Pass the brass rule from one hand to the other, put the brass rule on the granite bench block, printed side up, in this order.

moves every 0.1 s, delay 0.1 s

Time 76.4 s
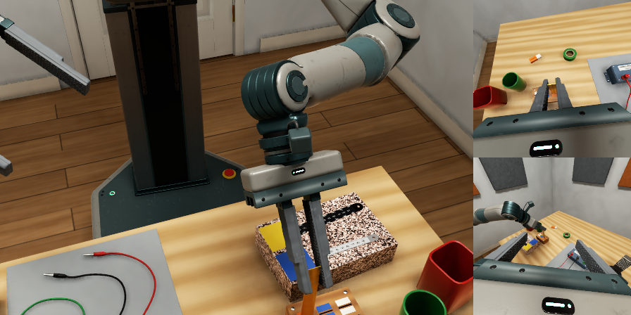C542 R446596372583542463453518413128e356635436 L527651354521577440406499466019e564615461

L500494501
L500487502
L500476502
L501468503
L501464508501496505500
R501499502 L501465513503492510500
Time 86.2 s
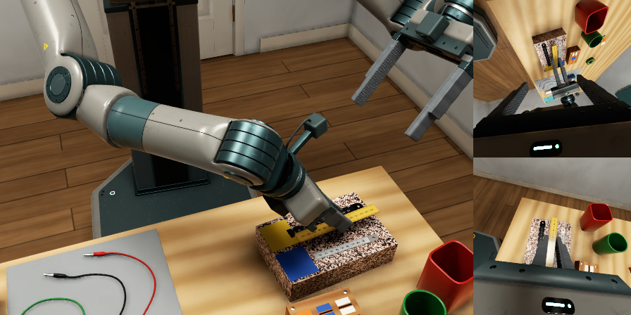C542 R544664396557578526541500409019e437622430 L557628416443570458540479411128e595634510

R499513500
R499513500500499500500
R498512500
R499508501
R499505501
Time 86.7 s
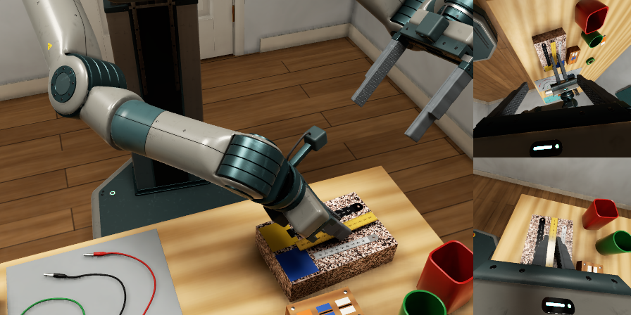C542 R544669395557578527542501409019e439623431 L557628416443570458540479411128e595634510

hold
hold
hold
R498501501
hold
hold
R499499501
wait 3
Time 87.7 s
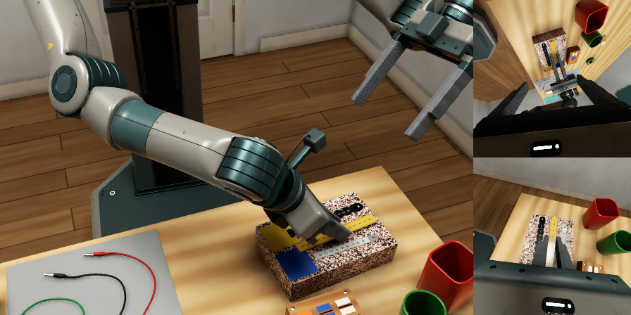C542 R544670395557578527542500409019e439623431 L557628416443570458540479411128e595634510

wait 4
R499499501500500500510
R498499501500500500505
hold
hold
R499498501
R499494501
R497486501500500500540
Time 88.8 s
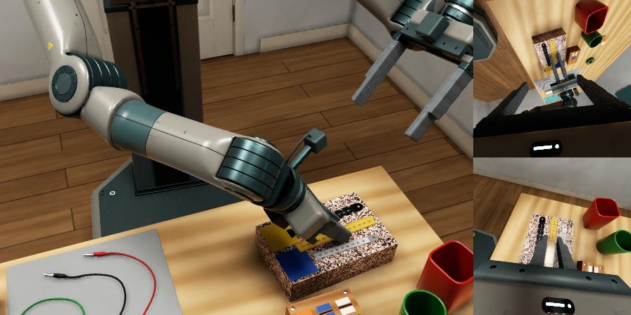C542 R544670395557578527542501409024e439623431 L557628416443570458540479411128e595634510

R494473499500500499540
R488461496501500497540
R481452493502500495540
R475449490503500493540
R474452490503500493524
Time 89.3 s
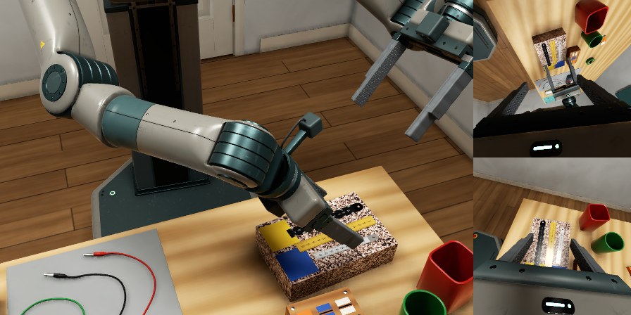C542 R541660394559576527542500409104e435621428 L557628416443570458540479411128e595634510

R476459491503500494500
R482470494503500495500
R487480496
R492488498
hold
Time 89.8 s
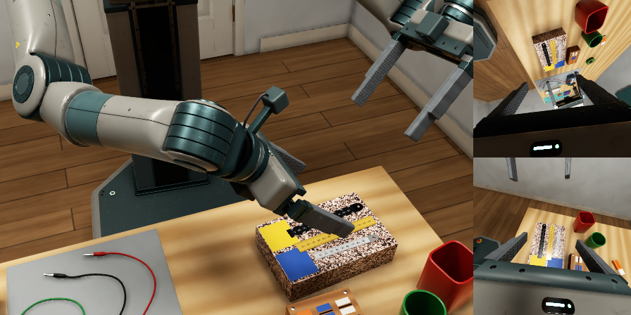C542 R533645390564571530542500409128e427619424 L557628416443570458540479411128e595634510

hold
hold
hold
R499499501500500499500
hold
hold
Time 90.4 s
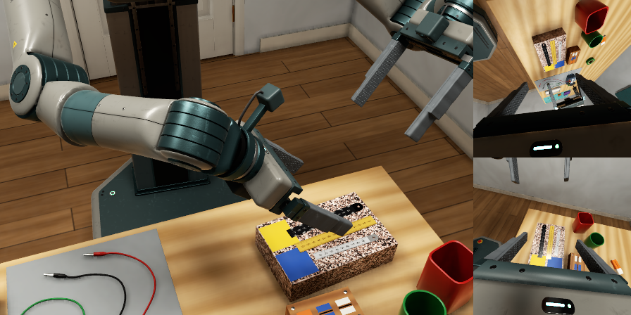C542 R532644390565570530542501409128e426618424 L557628416443570458540479411128e595634510

hold
hold
hold
hold
hold
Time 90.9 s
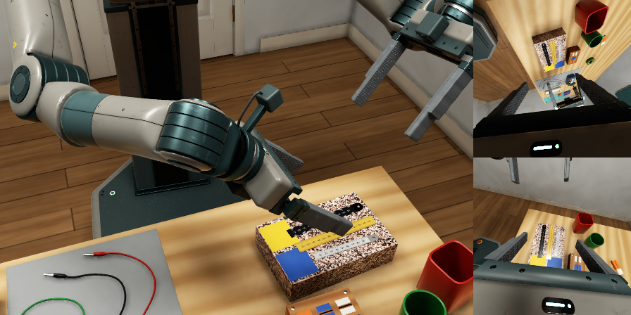C542 R533644390565570530542500409128e426619424 L557628416443570458540479411128e595634510

hold
hold
hold
hold
hold
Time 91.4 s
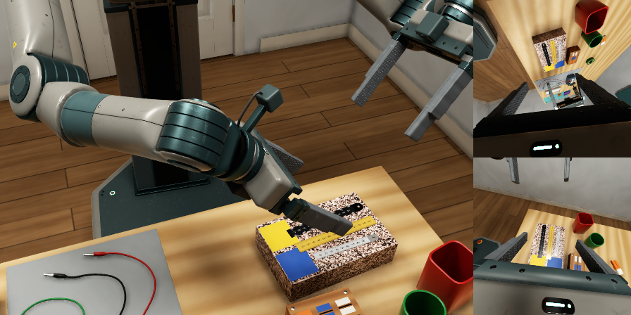C542 R533644390565570530542500409128e426619424 L557628416443570458540479411128e595634510

done
